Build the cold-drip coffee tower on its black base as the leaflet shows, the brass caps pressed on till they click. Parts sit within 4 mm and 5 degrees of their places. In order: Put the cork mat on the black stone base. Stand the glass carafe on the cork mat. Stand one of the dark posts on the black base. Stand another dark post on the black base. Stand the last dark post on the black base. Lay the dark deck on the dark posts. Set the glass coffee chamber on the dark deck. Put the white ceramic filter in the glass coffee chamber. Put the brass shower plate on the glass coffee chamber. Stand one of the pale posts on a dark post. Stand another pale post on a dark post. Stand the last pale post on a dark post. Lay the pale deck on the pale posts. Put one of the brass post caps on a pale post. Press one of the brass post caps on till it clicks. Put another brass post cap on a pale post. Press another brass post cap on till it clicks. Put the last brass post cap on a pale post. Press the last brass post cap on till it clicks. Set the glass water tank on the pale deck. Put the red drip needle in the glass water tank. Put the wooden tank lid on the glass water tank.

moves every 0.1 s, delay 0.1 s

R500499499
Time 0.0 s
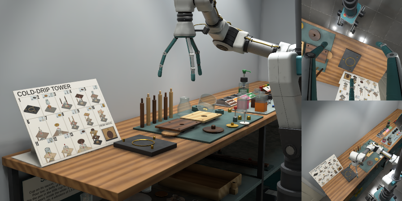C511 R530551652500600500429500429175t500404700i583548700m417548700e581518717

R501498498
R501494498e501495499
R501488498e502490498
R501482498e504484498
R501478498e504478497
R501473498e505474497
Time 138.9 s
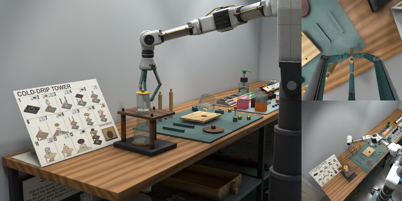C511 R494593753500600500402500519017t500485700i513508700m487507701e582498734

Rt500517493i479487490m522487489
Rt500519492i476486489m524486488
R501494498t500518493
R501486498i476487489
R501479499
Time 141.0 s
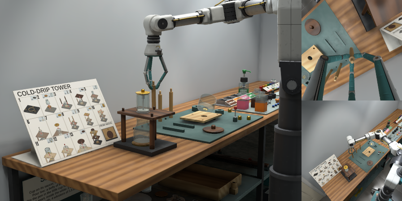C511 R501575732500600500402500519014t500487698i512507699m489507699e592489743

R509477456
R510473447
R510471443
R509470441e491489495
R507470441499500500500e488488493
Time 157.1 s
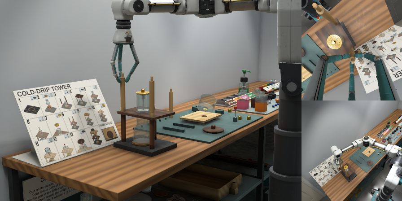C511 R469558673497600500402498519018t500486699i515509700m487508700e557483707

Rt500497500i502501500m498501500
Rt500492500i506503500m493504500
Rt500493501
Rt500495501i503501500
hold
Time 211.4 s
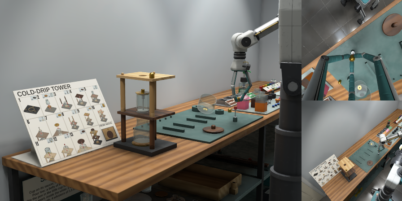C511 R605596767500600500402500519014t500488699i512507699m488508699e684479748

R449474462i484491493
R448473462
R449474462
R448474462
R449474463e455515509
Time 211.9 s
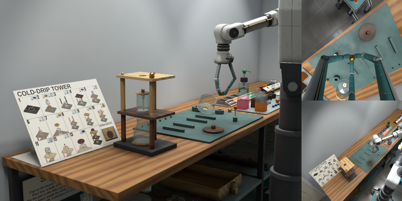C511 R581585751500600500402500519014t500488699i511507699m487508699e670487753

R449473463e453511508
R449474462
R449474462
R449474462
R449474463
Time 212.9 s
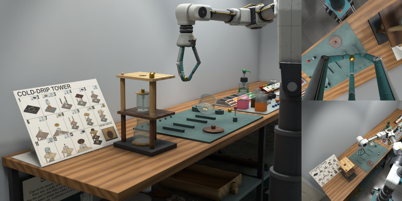C511 R535563718500600500402500519014t500488699i511507699m487508699e619496753

R449474463
R450474463
R452474464
R455477466
R464482472
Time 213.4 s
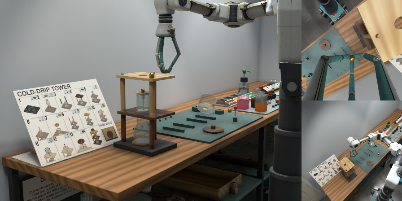C511 R511552702500600500402500519014t500488699i511507699m487508699e592493743

R472488478e473492481
R474492480e476491482
R471494478e472493477
R461495471e464495467
R452495464e459492458
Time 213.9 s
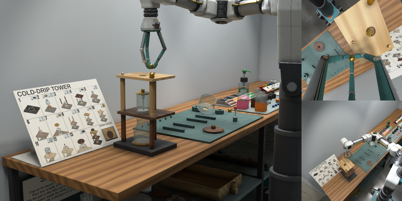C511 R497546692500600500402500519014t500488699i511507699m487508699e577489732

R448495460t500510497m516492494e455491449
R449494461i483490493m517492494
R457495467t500511496i483489492m518491493
R467497475
R481497485i482490492m517491493
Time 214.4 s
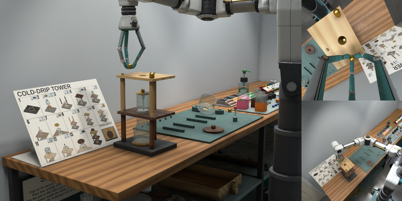C511 R475545676501600500402501519014t500488699i512507699m488508699e559485710

hold
hold
hold
R501499499
R500500498
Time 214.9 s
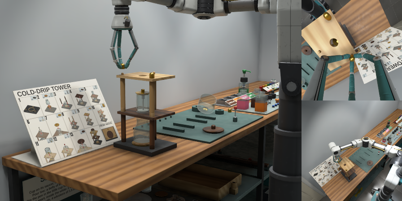C511 R470544673500600500402500519014t500488699i512507699m488508699e556484704

R500506498
R500512498
R501515499
R501514499
R501509498500499500500
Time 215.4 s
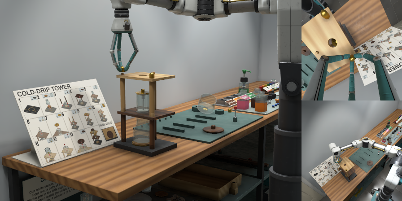C511 R469548673500600500402500519014t500488699i512507699m488508699e556486704

R501504498
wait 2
Rt500508498i486493495m513494496
Rt500503499i495498498m504498498
Rt500499500i501500500m499500500
Rt500499500i501501500m499501500
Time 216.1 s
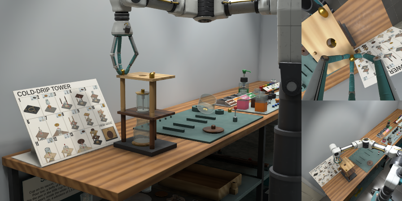C511 R469550673500600500402500519015t500487699i512507699m487508699e556488704

Rt500498500i501501500m499501500
Rt500498500i502501500m498501500
Rt500498500m498501500
Rt500498500
R501497498t500498500
R501492498t500498500i501501500
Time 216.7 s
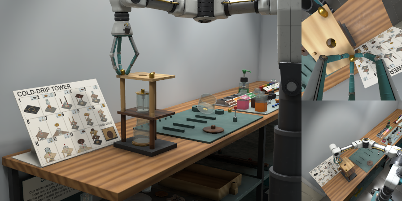C511 R469551673500600500402500519022t500483699i515509699m484510699e556488704

R501485499
R501481499t500499500
R501482499
R501488499
R500494498
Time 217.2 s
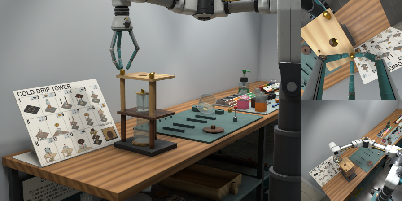C511 R469545673500600500402500519024t500482699i516510699m484510699e556485704

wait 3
R501499499
hold
hold
R502499499
hold
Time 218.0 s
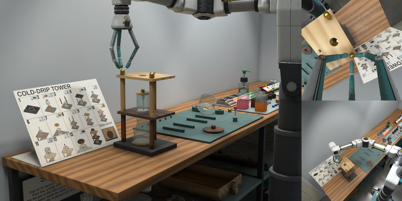C511 R469544673500600500402500519024t500482699i516510699m484510699e555485704

hold
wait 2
Rt500504500i496498500m503498500
hold
Rt500504500i496498500
Rt500504500i496497500m503498500
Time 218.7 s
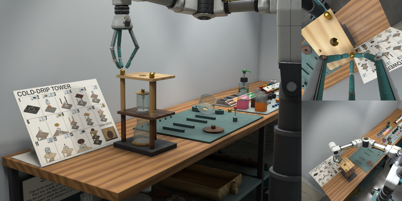C511 R469544673500600500402500519018t500485699i513508699m486508699e556485704

Rt500504500
Rt500504500i496498500m503498500
Rt500504500i496498500m503498500
Rt500504500i496498500
Rt500504500i496498500m503498500
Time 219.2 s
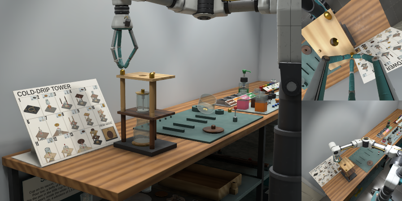C511 R469544673500600500402500519006t500491699i508505699m490506699e556485704

Rt500504500i496498500
Rt500504500i497497500m503498500
Rm503498501
R501503499t500503500
R501510499m505497500
R501515499t500506498i493495497m506497497
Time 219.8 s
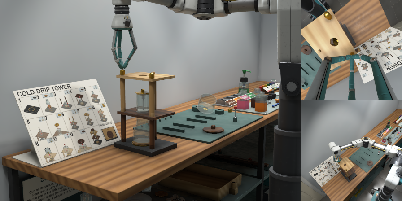C511 R469544673500600500402500519000t500495700i505504700m494504700e556485704

R501519498t500507497i493495497m507496496e500508499
R501521499t500509497i490494497m509495496e499507499
R501521500t500509497i489493497m511494496
hold
R500520500t500509497
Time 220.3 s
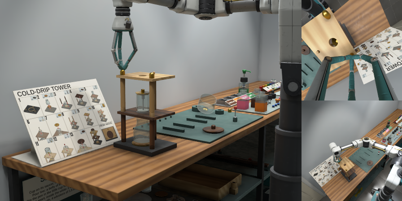C511 R469546673498600500402498518000t500495700i504503698m493504700e556485705

hold
hold
R501506499t500507497i492494498m508495496
R501494500t500497499i501500500m500500498
R502485502t500486500i512506501m490506500
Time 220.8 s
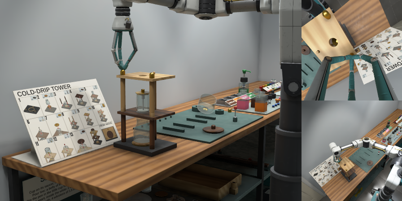C511 R469545673499600500402499518000t500495699i504503698m493504699e556485704

R507480505t500482501i516509502m486508501
R517484513501499500500i513507501m488507501
R526495523t500495500
R534504535
R540509543500499499500e535508548
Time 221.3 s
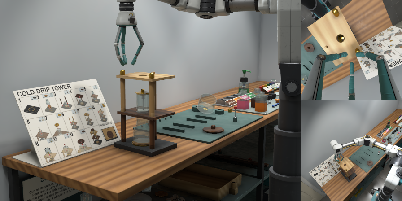C511 R475541679500600501402500518033t500477700i520511699m480511699e559484711

R544511547499498499500
R546512547
R545514546500498500500
R544515546
R543517545
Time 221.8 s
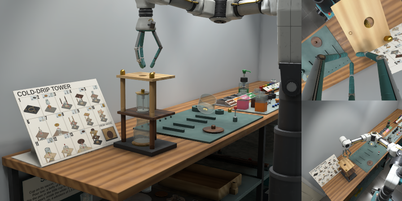C511 R494547701499600500401499515034t500477700i520511699m480512699e577489732

R543519545500499499500
R543521545500498499500e548508528
R543521545e550505526
R543521545500498499500
R543521545
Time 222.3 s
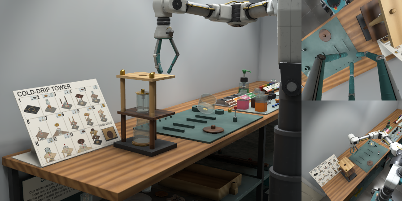C511 R514556722500600500401500513034t500477700i520511699m480512699e599493747

R543521545500498500500
R543521545
R543521545
R542521545501499500500
R542521545501498499500
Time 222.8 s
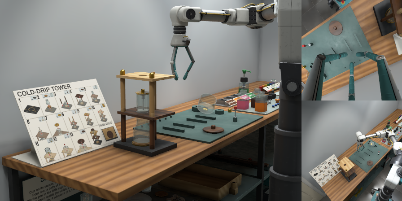C511 R533566743500600500401500511034t500477700i520511699m480512699e622495754

R542521545e543496505
R543521545500498500500e540493504
R543521545
R543521546500499500500
R543521546500499500500
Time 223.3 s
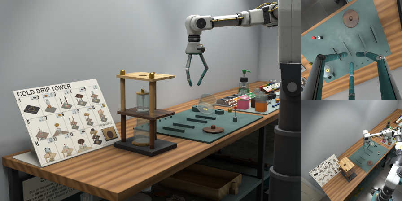C511 R552577764500600500400500508034t500477700i520511699m480512699e642494756

R543520545501498500500
R543520545
R543520545501498500500
R542521545
R543521545500499500500
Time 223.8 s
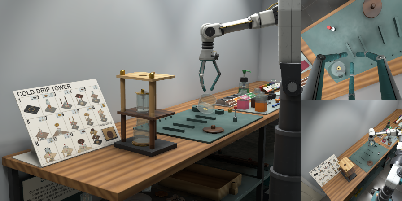C511 R571587786500600500400500506034t500477700i520511699m480512699e655492756

R543521545500499500500
R543520546501498500500
R542521545
R541524544
R541528542501499500500e490509501
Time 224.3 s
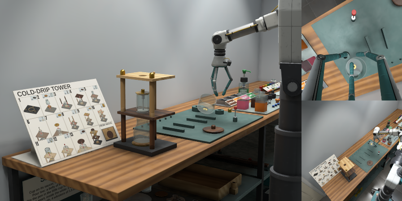C511 R590597807500600500400500503034t500477700i520511699m480512699e660493755

R539532540501498500500
R535533537
R530530530
R523523523
R514513513
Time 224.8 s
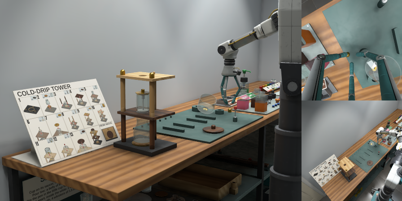C511 R606612824500600499400500502034t500477700i520511699m480512699e655498755

hold
hold
hold
hold
hold
R501497497
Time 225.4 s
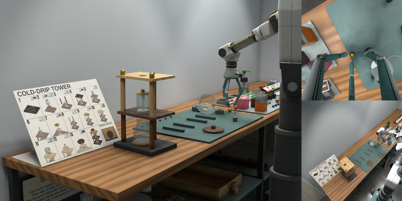C511 R608614827500600500400500502034t500477700i520511699m480512699e652501754

R500497496
hold
R500498497500499500500
hold
hold
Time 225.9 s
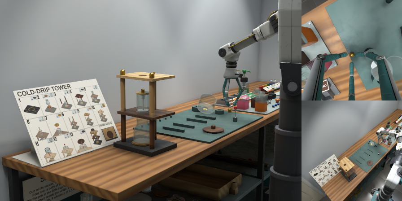C511 R608614827500600500400500501034t500477700i520511699m480512699e653501754

hold
R500507498
R500516498
R500522498
R500520498
R500512497
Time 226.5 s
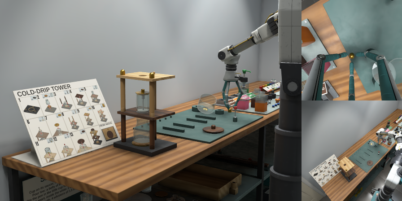C511 R608619827500600500400500501034t500477700i520511699m480512699e649504754

R501505497
hold
hold
hold
Rt500506500i496498500m504498500
hold
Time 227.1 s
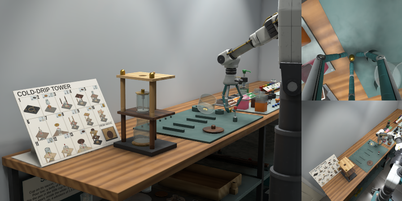C511 R608623827500600500400500501033t500477700i520511699m480512699e647506753

Rt500506500i496498500m504498500
Rt500506500i496498500m504498500
Rt500505500i496498500m504498500
Rt500506500i496498500m504498500
Rt500501500i496497500m504498500
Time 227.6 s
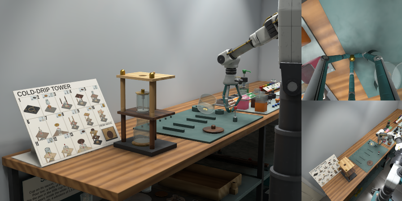C511 R608623827500600500400500501017t500487700i514508700m486508699e647506753

Rt500504498i495497498m505497498
Rt500509496i489493495m511493495
Rt500515494i483490492m516490492
R500493497i483490493m516490493
R500485497i483490493
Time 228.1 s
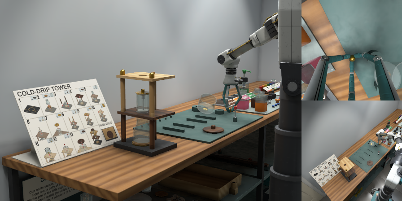C511 R608623827500600500400500501013t500489699i513507699m488507699e647506753

R501479498m515491494
R501477498
R501482497
R500488497
hold
